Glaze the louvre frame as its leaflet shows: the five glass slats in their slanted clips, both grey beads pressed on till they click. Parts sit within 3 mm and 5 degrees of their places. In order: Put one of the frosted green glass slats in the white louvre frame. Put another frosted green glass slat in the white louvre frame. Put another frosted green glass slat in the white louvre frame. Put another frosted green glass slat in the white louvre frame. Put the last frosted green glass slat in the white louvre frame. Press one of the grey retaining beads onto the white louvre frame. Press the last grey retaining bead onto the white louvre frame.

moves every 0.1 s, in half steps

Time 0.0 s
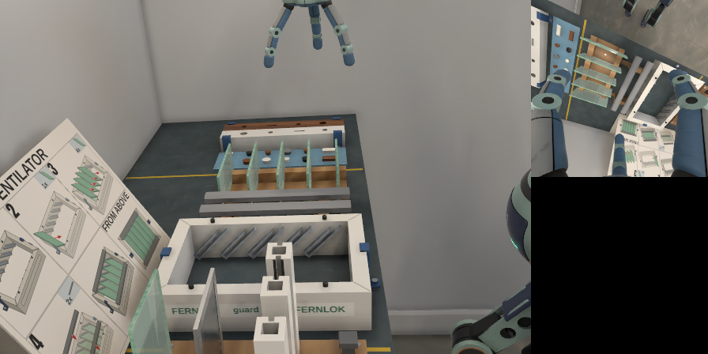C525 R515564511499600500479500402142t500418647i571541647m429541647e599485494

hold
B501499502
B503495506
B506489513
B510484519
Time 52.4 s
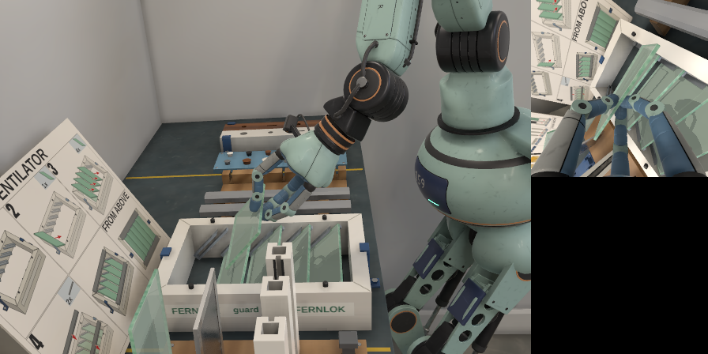C525 R488609449428569499569572492000t500491646i505505646m495506646e560499500

R483520501
hold
R500498503m524482479
hold
R499500501
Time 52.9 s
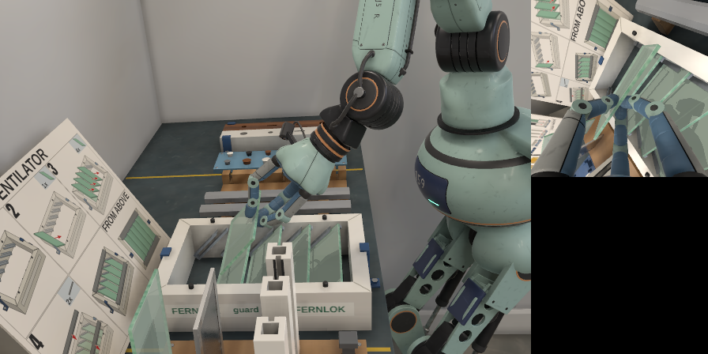C525 R487611449427568499568573491000t500491646i505506646m495506646e559501498

R496502502500498503500
R493504502500498506500
R487508502502500504500
R486512503
R490510505
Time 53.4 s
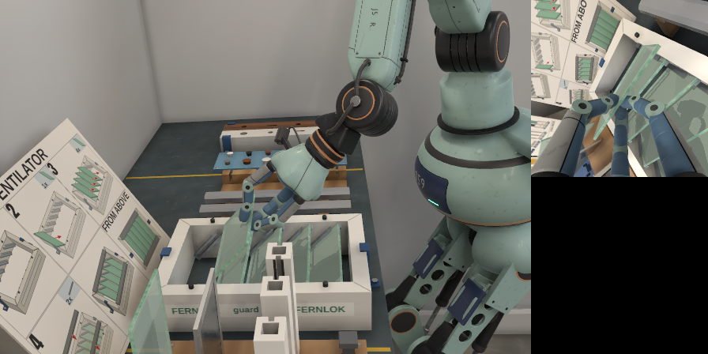C525 R484613450426567499567574492000t500491646i505506646m495506646e557503497

R493506505
R493506502501502501500
R490508496504506501500
R490510493507506501500m523482480
R491510492506506500500
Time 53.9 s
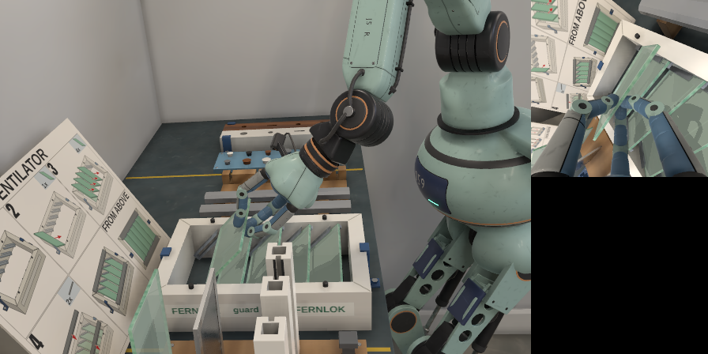C525 R482615450425566504566575492000t500491646i505506646m495506646e555506494

R494510495504504498500
R497510497
R497508500
R494510500
R489512501
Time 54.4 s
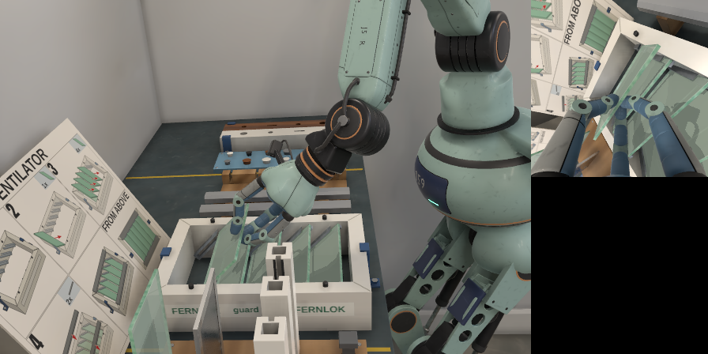C525 R480618449426567506567574493000t500491646i505505646m495506646e553508492

R486514501
hold
R499502501
hold
R500500500
R497502500
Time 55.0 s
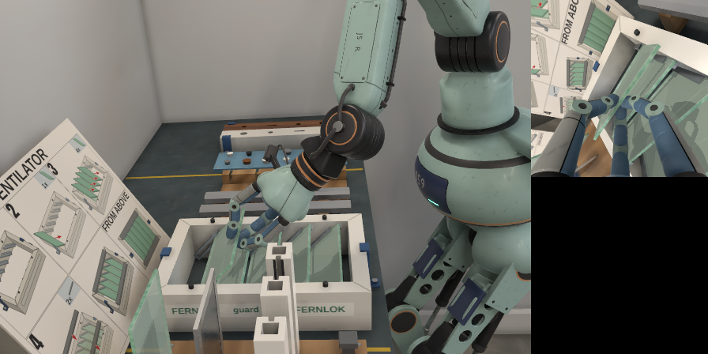C525 R478620449426567506566574493000t500491646i505505646m495506646e552510492

R490510502i473483477m522481480
R482518502
R477522501
R476524503t500519488i479487484m518486486
R478524504t500507496i492495495m506495496
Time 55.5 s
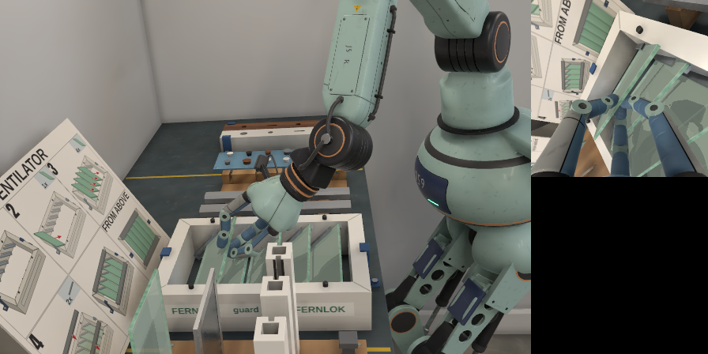C525 R473625450426567506566574493000t500490647i505505646m494505646e548514490

R482520502t500499500i501500500m499500500
R489512501t500497500i503501500m498501500
Rt500496500i504502500m496502500
Rt500494499i507503500m494502500
Ri508503501m494502500
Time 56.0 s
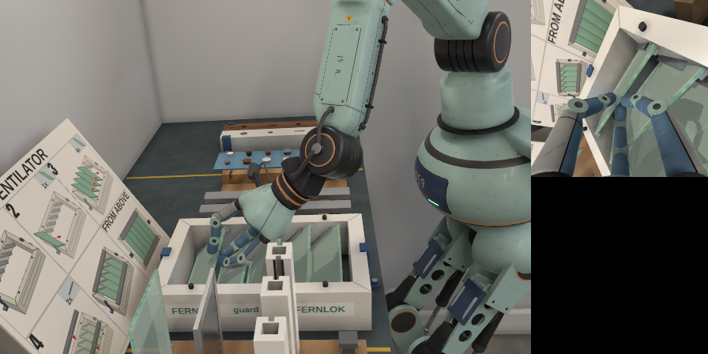C525 R471627450426567506566574493010t500485647i509507646m490508647e546517489

Rt500498500i508503501m495501500
R506496500498500496500i507503501m496501500
R514486499498500490500t500501500i506503501m497501500
R518472501499500483500t500488500i516510500m488507500
R520464499499500477500t500487500i512508500m488507500
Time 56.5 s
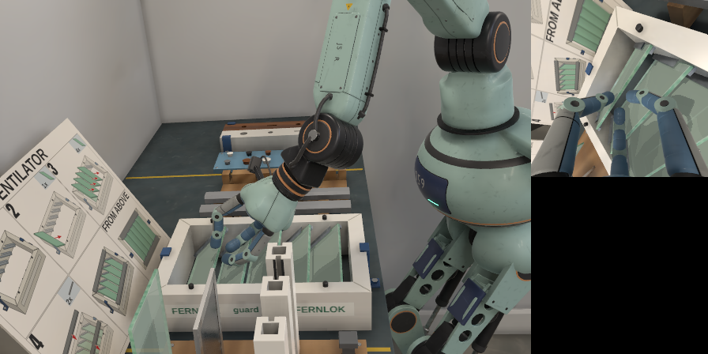C525 R473624450431572505572569492025t500481647i520511647m483510646e548513492

R515454498497502473500i507505500
R513442498496502466500
R513446504493506466500t500496500i501501500m496502500
R512462514492518473500
R511482521491528481500
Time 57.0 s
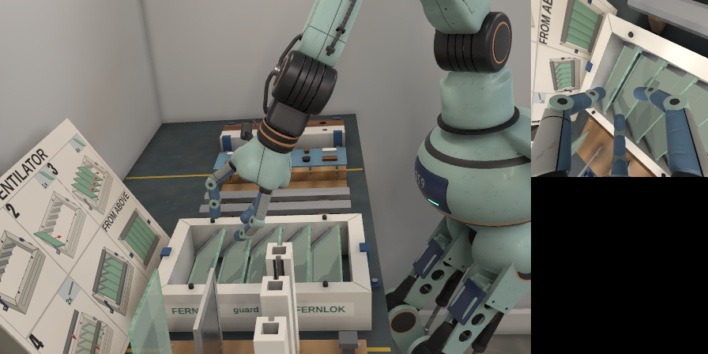C525 R478612451452588505586548484048t500468647i528516647m472516646e551504501

R512496525491534486500
R513500528491536489500
R511502529491538492500
R510504528491538492500
R510504528491536492500
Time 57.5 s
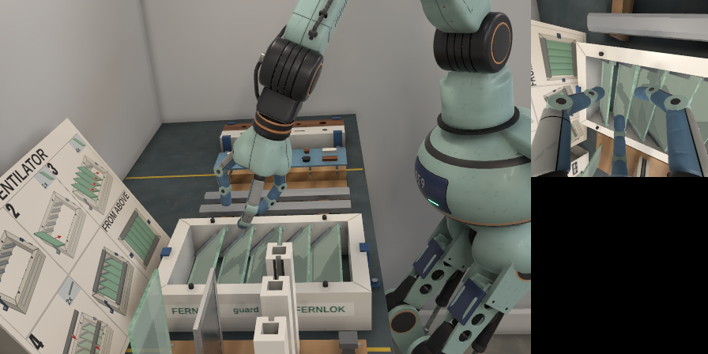C525 R481612459464593510580536452050t500467647i528517646m471516646e551503504

R511504529491536492500
R511502529490536491500
R511502529491536489500
R510502528492536490500
R510504528491536492500
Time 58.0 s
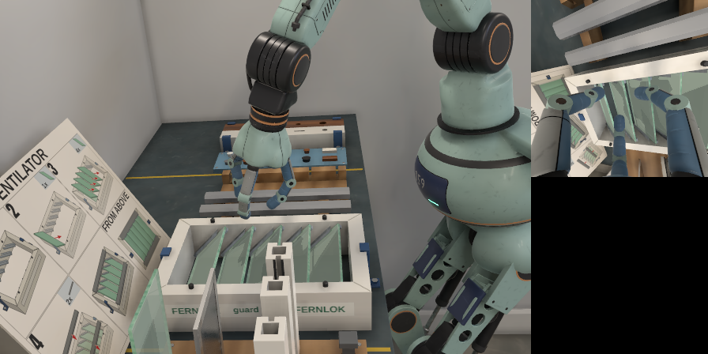C525 R485613467476596512561524424050t500467647i528517646m471516646e550501507

R513504528491536492500
R511502529491536492500
R511502529490536491500
R511504529490536491500
R511504529491536492500
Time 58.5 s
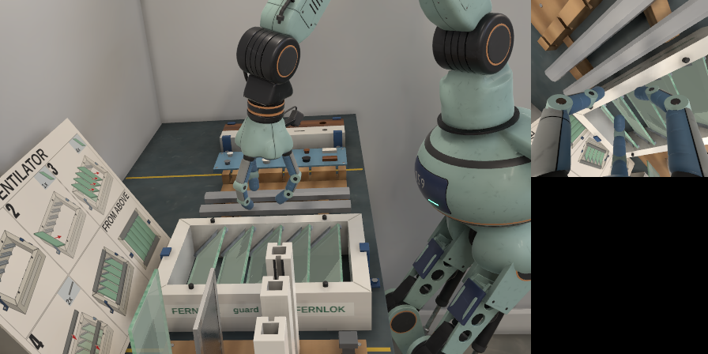C525 R488614474487599508533512406050t500467647i528517646m471516646e549500512

R511504529492536490500
R511502529491534489500
R510502528490534491500
R510502528491534492500
R510510522494528495500
